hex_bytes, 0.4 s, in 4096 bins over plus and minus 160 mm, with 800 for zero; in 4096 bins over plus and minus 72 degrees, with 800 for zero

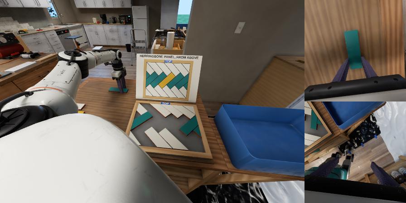R 320 185 -83, 0 100 0, 70 0 -72, 128. L -227 466 658, 0 100 0, 17 0 99, 48. Base. Head 46 42. Camera 493, 0 67 74, 100 0 0

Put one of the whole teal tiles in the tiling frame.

8008008008008008000007FD7FB72D8017FF807B4F800800800800800
